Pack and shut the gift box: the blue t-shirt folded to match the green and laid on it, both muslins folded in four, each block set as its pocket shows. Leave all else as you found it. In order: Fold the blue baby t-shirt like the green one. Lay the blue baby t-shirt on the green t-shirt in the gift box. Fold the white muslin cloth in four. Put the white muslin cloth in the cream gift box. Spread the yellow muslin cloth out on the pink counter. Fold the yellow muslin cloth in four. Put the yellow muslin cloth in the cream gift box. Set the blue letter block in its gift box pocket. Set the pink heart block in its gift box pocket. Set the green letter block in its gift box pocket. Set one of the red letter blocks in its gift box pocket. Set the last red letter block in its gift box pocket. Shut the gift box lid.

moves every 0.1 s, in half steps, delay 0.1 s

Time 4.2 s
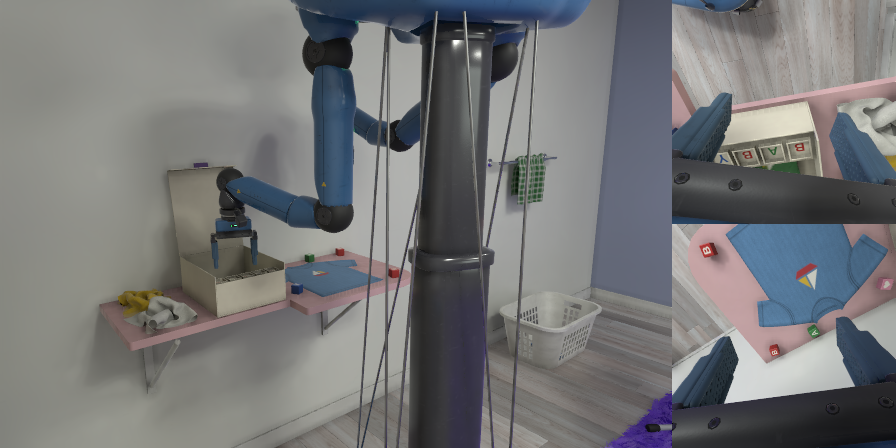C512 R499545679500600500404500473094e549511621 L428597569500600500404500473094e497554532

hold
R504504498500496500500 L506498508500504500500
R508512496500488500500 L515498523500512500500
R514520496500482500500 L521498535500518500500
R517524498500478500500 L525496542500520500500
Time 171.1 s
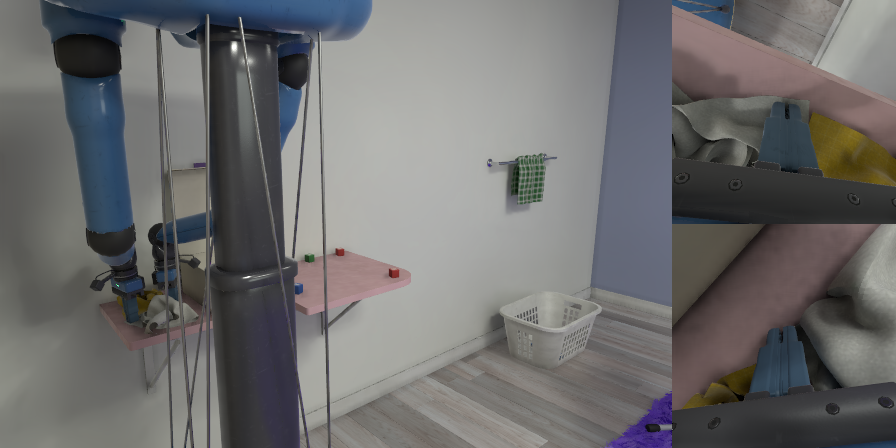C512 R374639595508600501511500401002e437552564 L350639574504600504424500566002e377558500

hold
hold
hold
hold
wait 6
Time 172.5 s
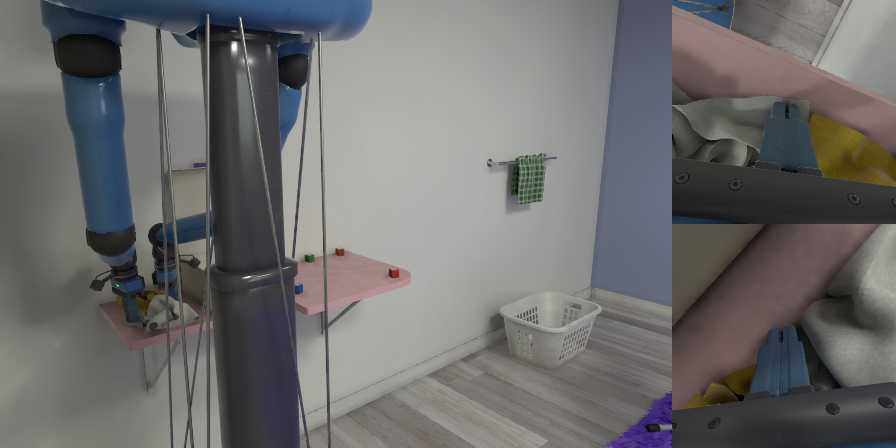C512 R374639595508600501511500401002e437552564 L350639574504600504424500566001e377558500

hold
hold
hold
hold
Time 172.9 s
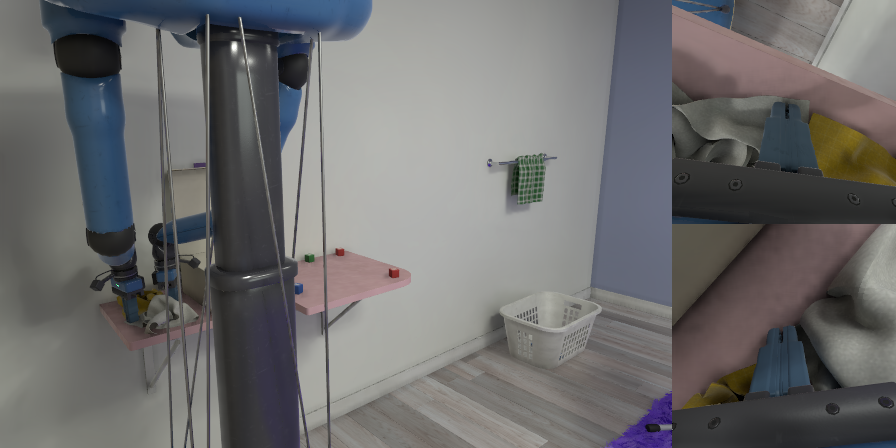C512 R374639595508600501511500401002e437552564 L350639574504600504424500565001e377558500

hold
hold
hold
R501500498 L500496500
R501498498 L500494500
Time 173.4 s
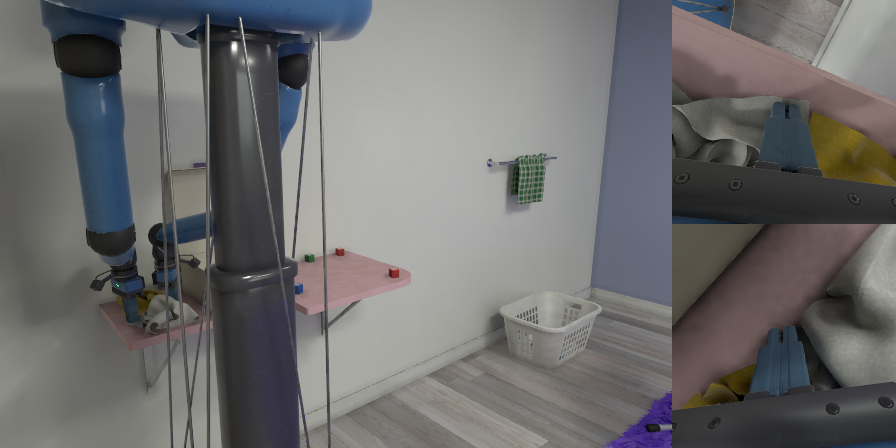C512 R374639595508600501511500401002e437552564 L350639574504600504424500565001e377558500

R500494500500500503500 L499492502
R502492501 L499494502500500500510
R502492501500500503500 L499496502499500502507
R500492500499500504500 L499498502499500502511
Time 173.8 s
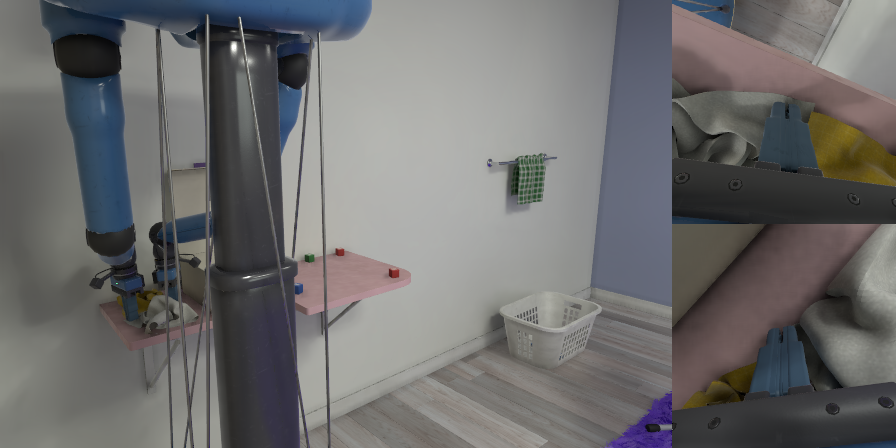C512 R374638595507600501511500401002e439553564 L350638574504600504424500565001e377558500

R500492500 L499498502499500502500
R502492501499500504500 L499500502496500502506
R500492500 L497500503
R500494500500500503500 L497498503497500503509
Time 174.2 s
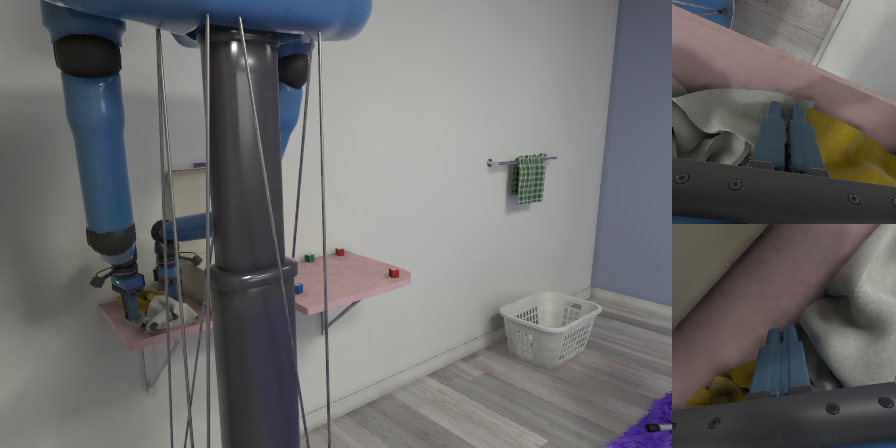C512 R374636595504600500511500401002e441554563 L349638574502600502425500566018e377557502

R500494500500500503500 L497498500497500503500
R502494501 L497500500497500503506
R500496500499500502500
R500496500 L500500500499500502500
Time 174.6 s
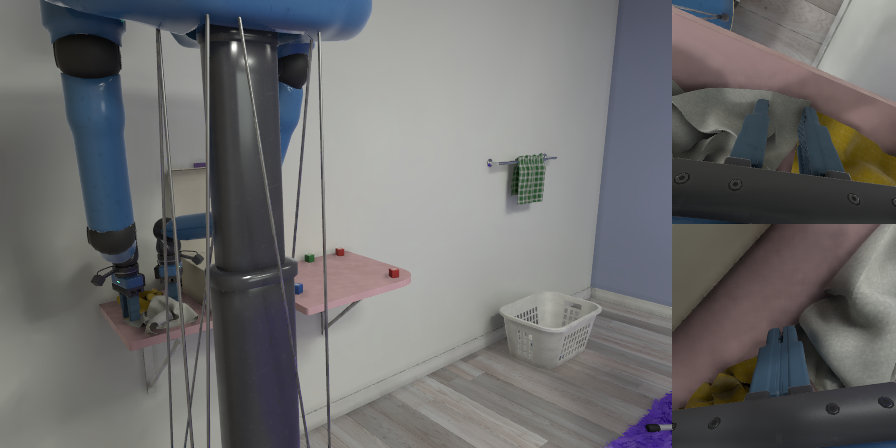C512 R374635595502600500511500401002e443554563 L349638575500600500424500566030e377557503

R500498500 L500500500
hold
L500502500
L500504500
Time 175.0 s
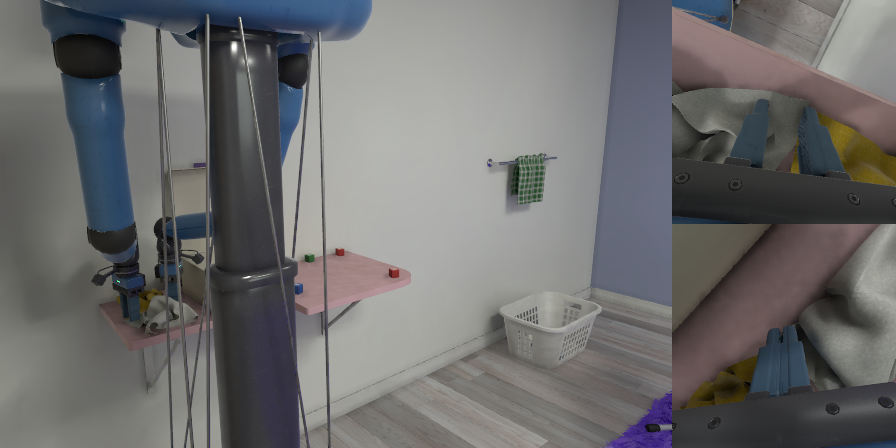C512 R374635595502600500511500401002e443554563 L349638575500600500424500566030e377557503

L500504500
L500504500
L500504500
L500504500
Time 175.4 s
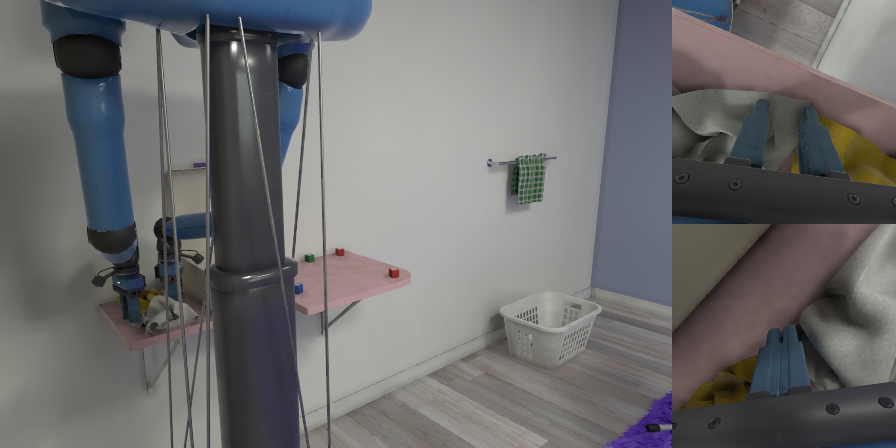C512 R374635595502600500511500401002e443554563 L349639575500600500424500566030e376557503

L500504500
hold
L501502498
hold
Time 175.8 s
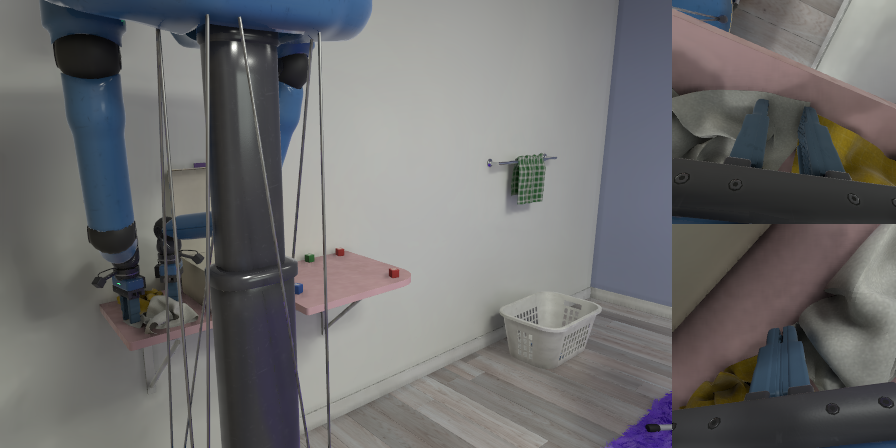C512 R374635595502600500511500401002e443554563 L349639575499600500424500566030e376557503

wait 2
L500502500500500500497
hold
L501502498498500499494
hold
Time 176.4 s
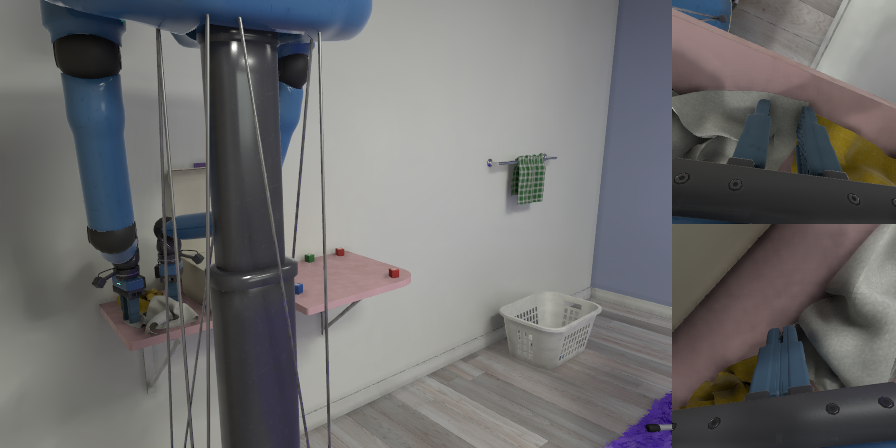C512 R374635595502600500511500401002e443554563 L349639575500600500424500566024e376557503

hold
L501504498500500500497
hold
L503502497
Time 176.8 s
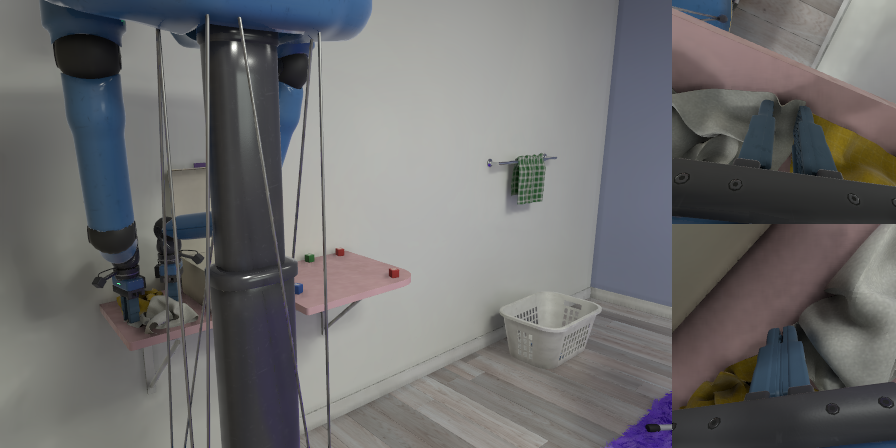C512 R374635595502600500511500401002e443554563 L349639575499600500424499565022e376557503

L503502497500500500496
hold
hold
L503504497498500499497
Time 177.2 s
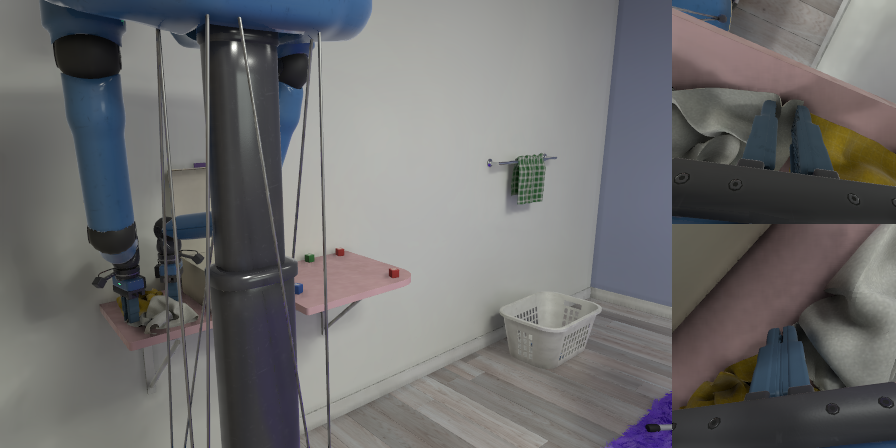C512 R374635595502600500511500401002e443554563 L349639575499600500424499565018e377557503

hold
L503502497
L503502497500500500497
hold
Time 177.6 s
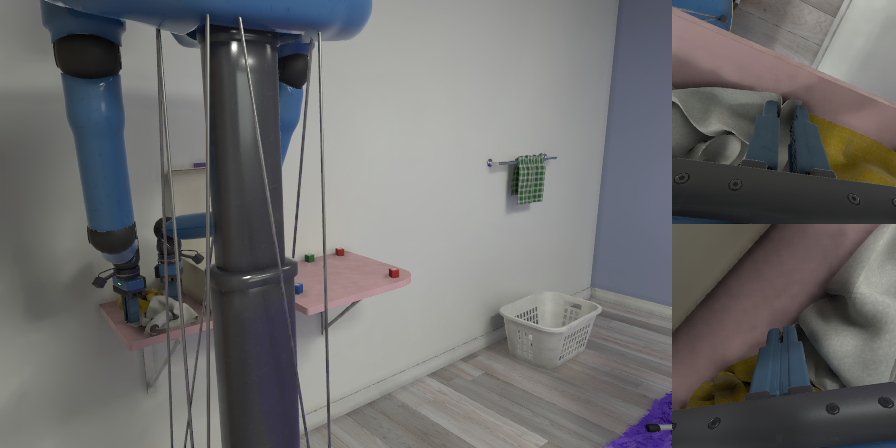C512 R374635595502600500511500401002e443554563 L349639574499600500424499565012e377557503

L503504497
hold
L503502497498500499497
L503502497
hold
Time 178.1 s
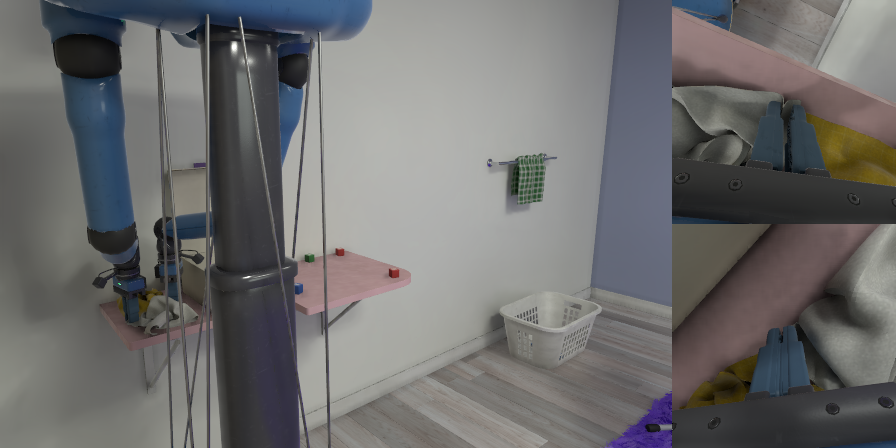C512 R374635595502600500511500401002e443554563 L349639574500600500424500565009e377557503

L503504497500500500497
hold
hold
hold
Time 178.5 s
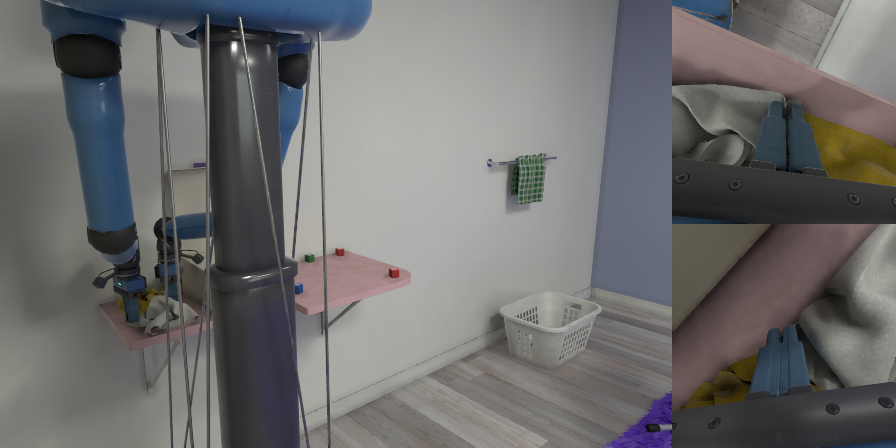C512 R374635595502600500511500401002e443554563 L350639574499600500424499565006e377557502

L503504497
L503504497498500499497
hold
hold
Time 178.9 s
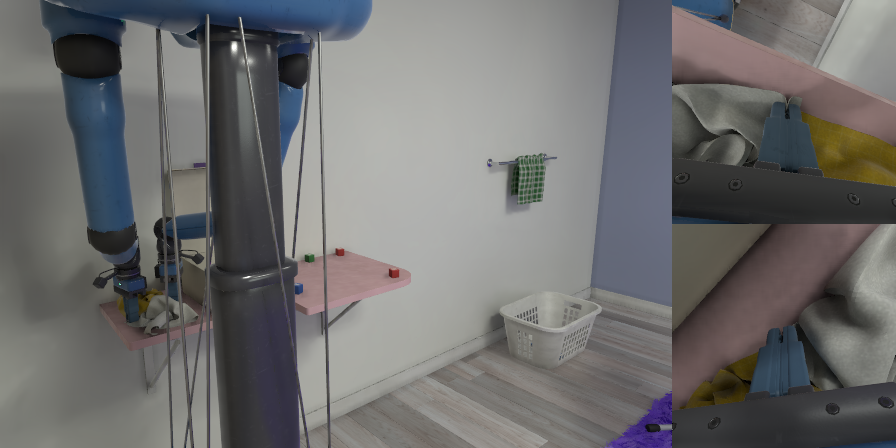C512 R374635595502600500511500401002e443554563 L350639574500600500424500565002e377557502

hold
L503504497500500500497
hold
hold
L500504497498500499504
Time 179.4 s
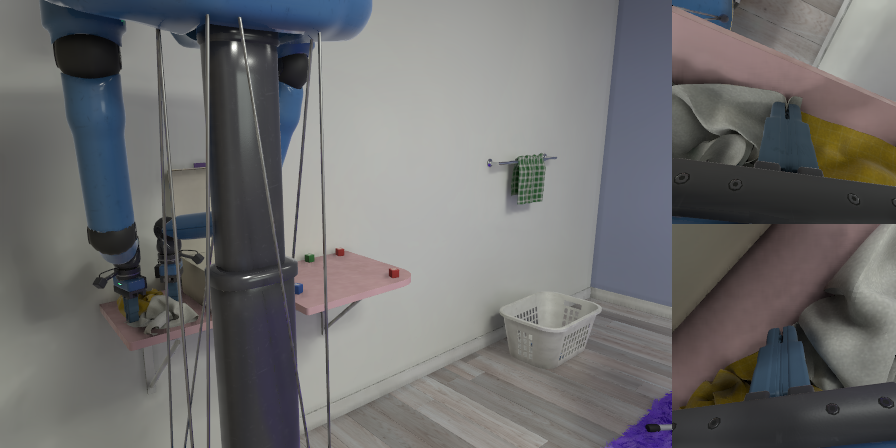C512 R374635595502600500511500401002e443554563 L350639574499600500424499565002e377557502

hold
hold
hold
hold
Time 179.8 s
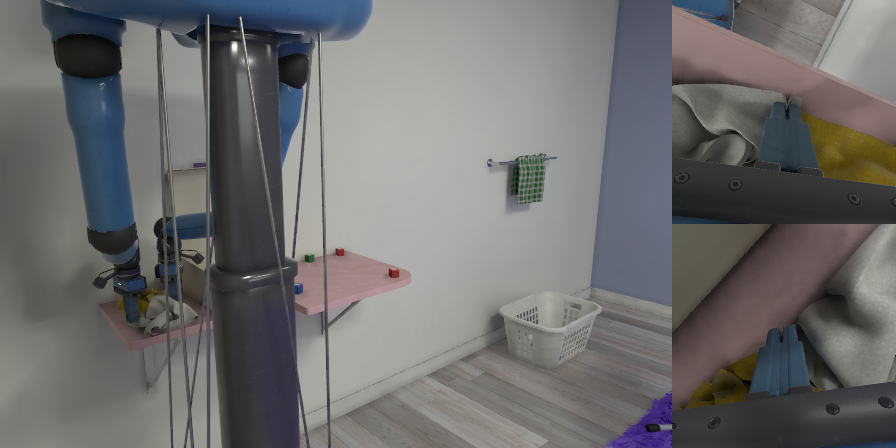C512 R374635595502600500511500401002e443554563 L350639574500600500424500565002e377557502

hold
R500496500 L503498497
R501492498 L503490497
R503490497 L500484500
R504488495 L500480500
R504488495 L500478500
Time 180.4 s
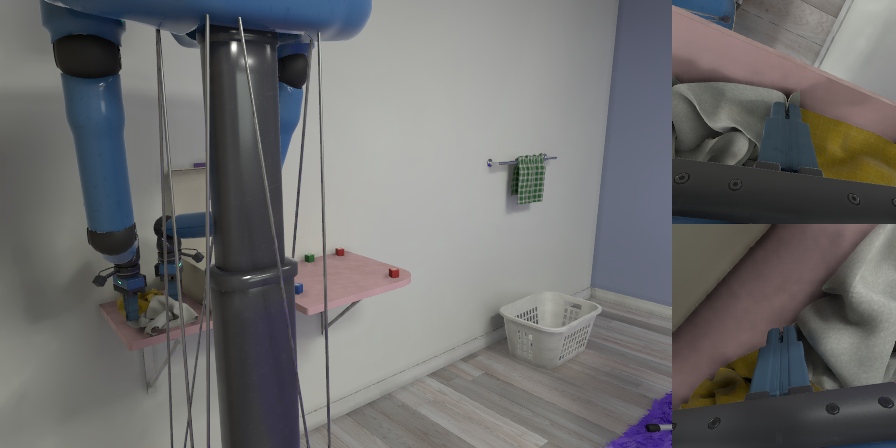C512 R374633595502600500511500401002e444555562 L350637574500600500424500565002e377558501

R504486495 L501478498
R504484495500498500500 L500476497
R504482495502496501500 L500474497500502500500
R504476495502494501500 L499472494502504501500
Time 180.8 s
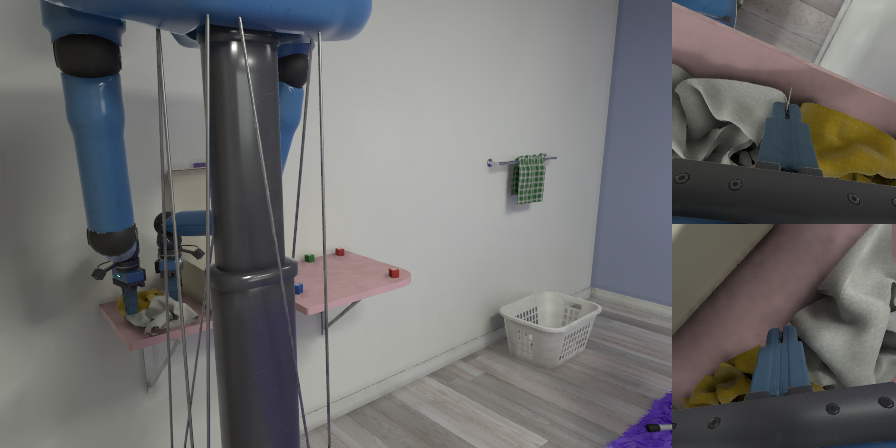C512 R375630594501600500512500401002e446555561 L350632573500600500424500566002e378558500

R507474495500490500500 L499468492500504503500
R507472495500486500500 L499466492500506503500
R507468495502484501500 L499466492502506501500
R507466495502482501500 L498466490500506500500
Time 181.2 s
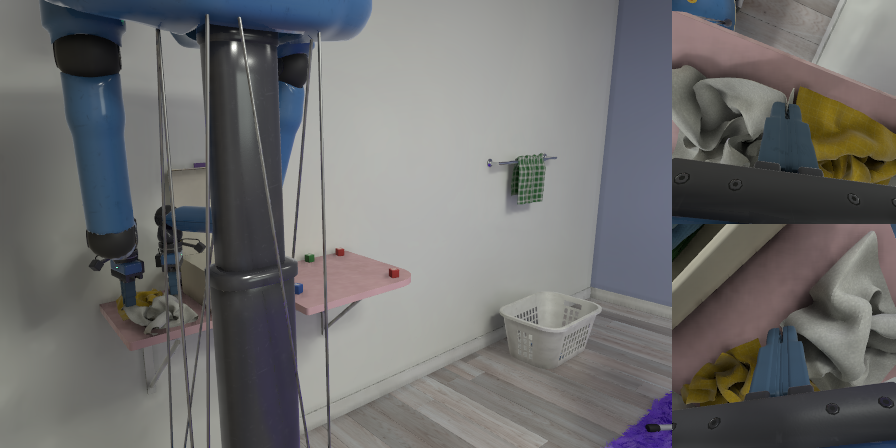C512 R376624593501600501521501402002e449556559 L350625572498600501427498568002e379558496

R508468496502480501500 L496464489500508500500
R508468496502480501500 L496464489502508501500
R509468495502480501500 L497466487502508501500
R508468494502480501500 L497466487502508501500
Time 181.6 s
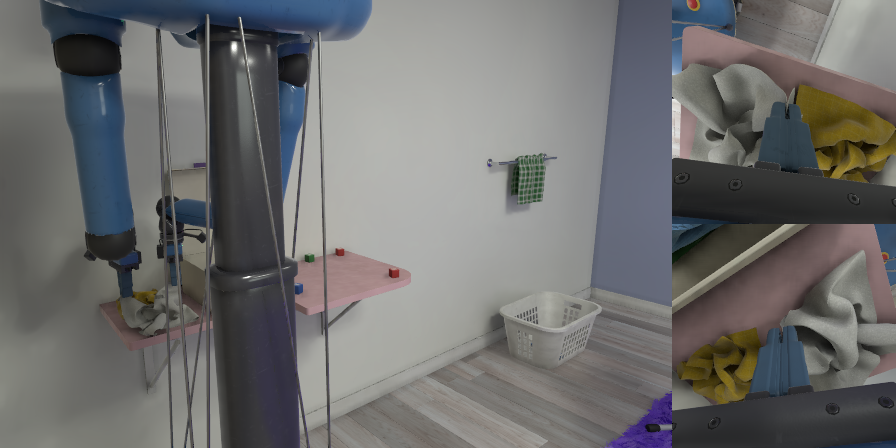C512 R378617592499600502535502406002e452557558 L349617569498600502431497572002e380559494

R507470495502480501500 L498468490502508501500
R505472497502482501500 L499472492502506501500
R505476497502484501500 L499476492500506503500
R505480497502486501500 L498478493500506503500
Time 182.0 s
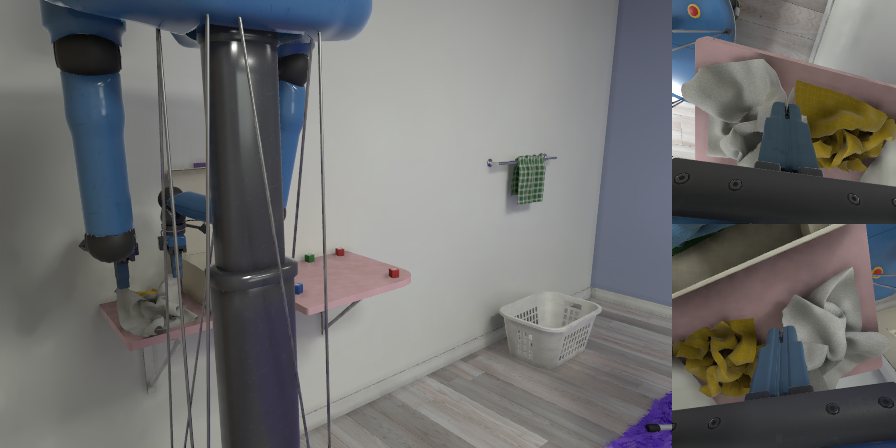C512 R379610591497600503548504412002e454558557 L349610567497600504435495576002e381559491

R504484498502490501500 L499482494
R501490498 L500490497500502500500
R501496498500498500500
hold
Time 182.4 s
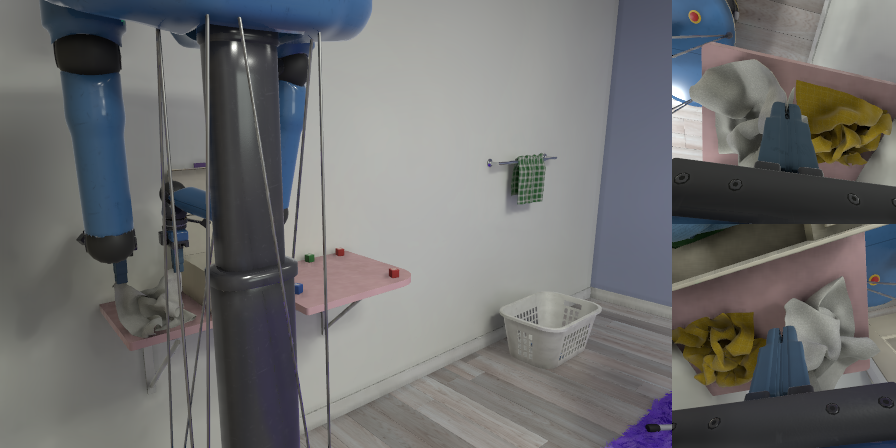C512 R380607590496600504553505415002e455558556 L348607566496600504437495577002e381559491

hold
R500490503502498501500 L499488502503500503500
R499476504505498504500 L497476500505502504500
R501468506507498504500 L497468500506502505500
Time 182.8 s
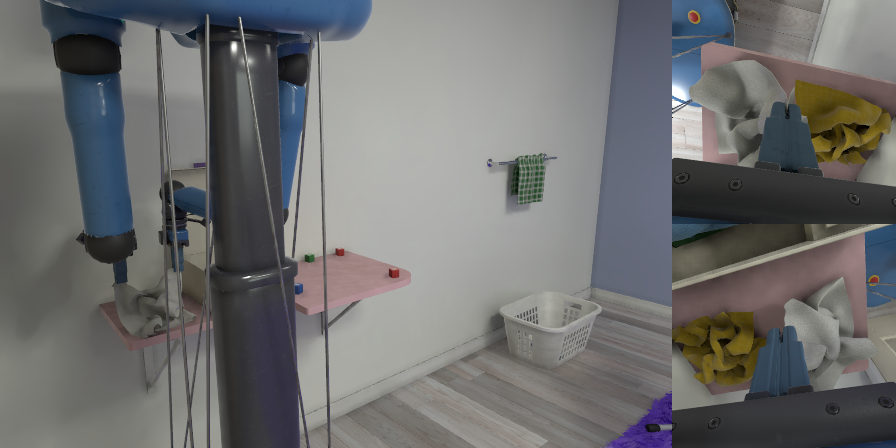C512 R380606591496600505554506416002e456558556 L348606566495600505437493577002e381559490

R502464504509496505500 L496464502508502506500
R503462505509494505500 L496462502508502506500
R502458507511494506500 L496458502509502508500
R501456508509496508500 L495454503509502508500
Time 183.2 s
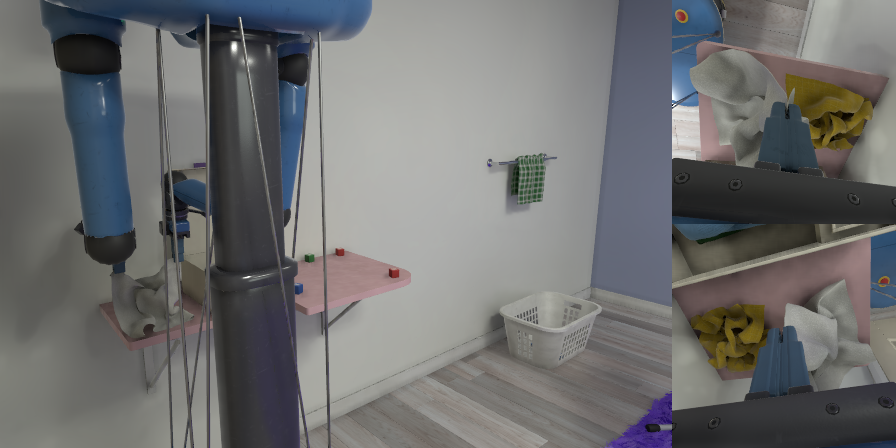C512 R380598592492599511556514419002e457558555 L347598567491599511439486578002e382559488

R501454508511496506500 L495454503509502508500
R501452508511496506500 L493452505511502509500
R501452508512496507500 L493452505511502509500
R501452511511496509500 L495452503509500508500
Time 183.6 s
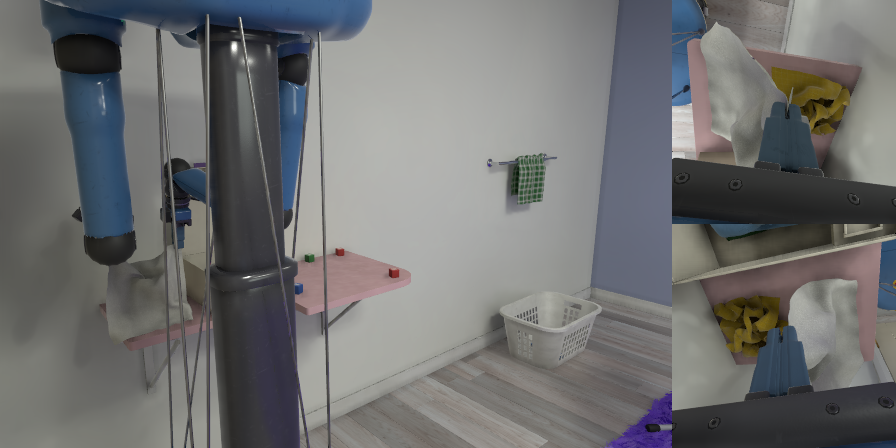C512 R381587594486597519558524422002e458558555 L346587568485597519441476577002e383559487

R501452511511498509500 L495454506511500509500
R503452513512500507500 L494452508512500507500
R501452514512500507500 L494450508512500507500
R499450517512500510500 L492448509512500510500
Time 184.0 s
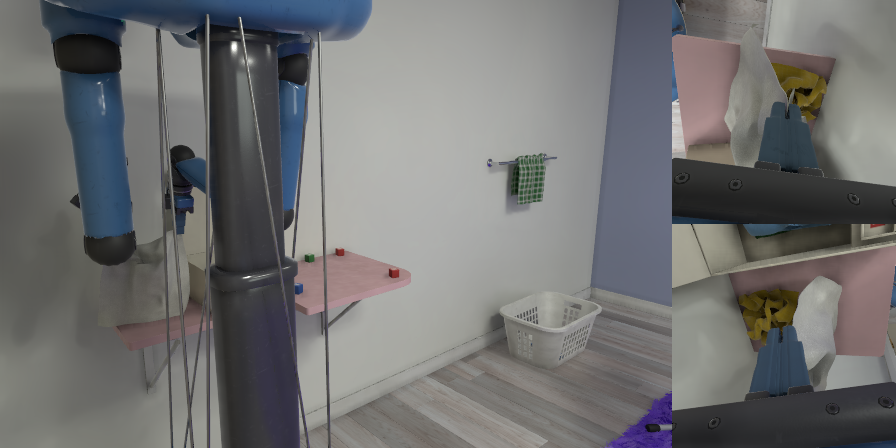C512 R381576596479594527557534425002e459558554 L345576569479594527443466575002e382559488

R500446518514500511500 L491446511514500511500
R501442521515500510500 L491444514514500511500
R501442521515500510500 L490442515514500511500
R499442523514500511500 L489442514514500511500
